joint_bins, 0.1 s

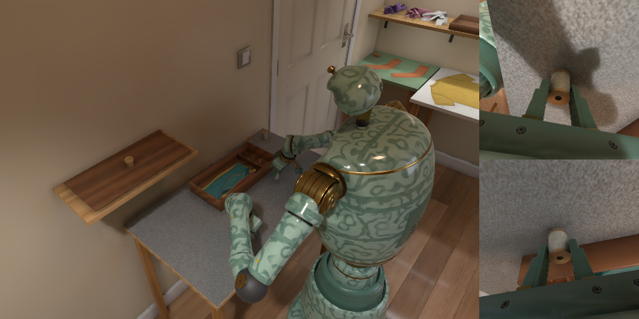R joints 49 25 -66 116 69 -123 112, 451 -81 52, 37 0 -93, -1 100 -1, 29. L joints 10 53 -24 130 94 -104 -12, 325 229 34, -2 -32 -95, 100 0 -2, 29. Torso joints 278. Base. Camera -253 897 1106, 53 -56 -63, -74 -67 -3

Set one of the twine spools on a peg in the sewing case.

132 128 131 131 139 120 133 57 128 128 128 128 128 128 128 56 128 128 128 128
